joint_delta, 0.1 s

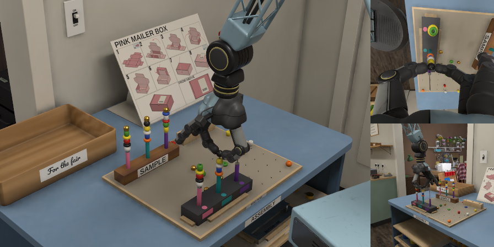R joints -12 26 5 127 -5 24 2, 563 145 162, 6 2 -100, 95 31 6, 14, tips 0 -22 158, 30 111 168, 0 15 160, -30 111 167. Torso joints 617. Camera -453 796 919, 77 -42 -49, -47 -88 1

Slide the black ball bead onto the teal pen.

R499504499501499493501486t500502499i500499500m500496498r500500500
